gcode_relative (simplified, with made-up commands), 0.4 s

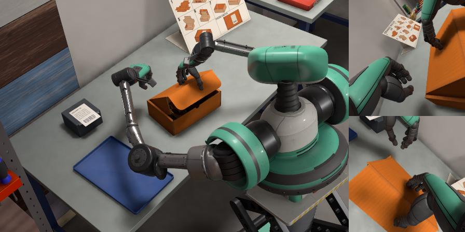R 547 -10 949, -20 -1 -98, 95 24 -19, 84, tips 15 -3 124, 21 96 125, 4 97 125, -13 97 121, -28 97 106. L 663 122 950, 18 -20 -96, -51 82 -27, 10, tips 15 -35 123, 21 -60 125, 4 -61 125, -12 -62 122, -28 -64 109. Base. Camera -550 808 2140, 59 -39 -70, -60 -79 -6

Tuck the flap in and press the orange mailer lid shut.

T1 G91 G1 X0.0 Y0.0 Z0.0 A0.0 B0.0 C0.0 S84.4
T2 G91 G1 X28.5 Y-29.5 Z-21.4 A7.2 B7.4 C1.5 S14.1
